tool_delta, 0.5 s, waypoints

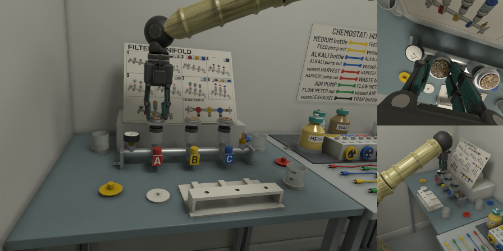R -84 185 721, 0 100 0, 98 0 21, 38. Camera 362, 2 29 96, 100 -8 0

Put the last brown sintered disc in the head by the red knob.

R500500501500500500510
